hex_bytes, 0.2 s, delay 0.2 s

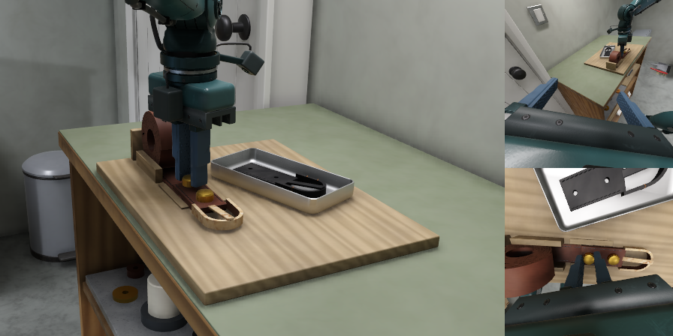R -66 287 741, 1 100 0, 70 -1 -71, 20. L -395 112 1092, 88 33 -33, -44 38 -81, 110. Base. Camera 329, 1 35 94, 100 -4 0

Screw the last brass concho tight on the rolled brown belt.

8018088017F181BD3CE93800800800800800800000800800800
